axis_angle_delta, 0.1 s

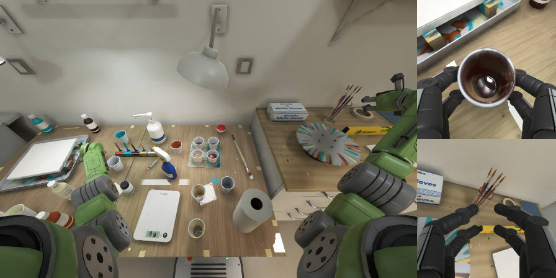R 625 -702 422, 79 -36 -50, -10 -88 47, 22, tips 18 -19 146, 18 19 146, -18 19 146, -18 -19 146. L 599 701 47, 36 61 -71, 86 -50 0, 46, tips 18 31 146, 18 -31 147, -18 -28 146, -18 28 147. Base. Head 0 48. Camera 112 -1 752, 67 0 -74, 0 -100 0

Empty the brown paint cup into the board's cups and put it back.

right position: 0.0 0.0 0.0; rotation: 0.78 0.62 -0.06 0.1; gripper: 2.1; thumb: 0.0 0.0 0.0; index: 0.0 0.0 0.0; middle: 0.0 0.0 0.0; ring: 0.0 0.0 0.0
left position: 0.0 0.0 -0.2; rotation: -0.99 0.13 -0.01 0.2; gripper: 3.1; thumb: 0.0 -0.3 0.0; index: 0.0 0.6 -0.1; middle: 0.0 0.4 -0.1; ring: 0.0 -0.4 0.0
base: 0.0 0.0 0.0
